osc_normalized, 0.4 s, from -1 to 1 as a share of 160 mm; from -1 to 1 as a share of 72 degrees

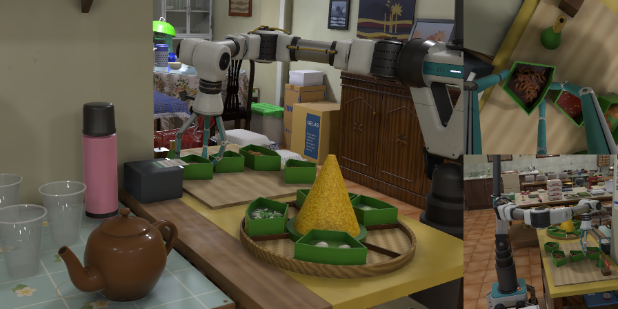R 565 -401 48, -1 -17 -99, -100 5 0, 72, tips 0 -77 198, 19 15 201, -20 15 201. Base. Camera 1340 880 463, -54 -80 -25, -83 56 3

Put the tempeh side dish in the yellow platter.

[0.000, 0.000, 0.074, 0.000, 0.000, 0.000, 0.35, 0.000, 0.010, -0.001, 0.009, -0.026, -0.006, 0.009, -0.029, -0.012, 0.000, 0.000, 0.000]
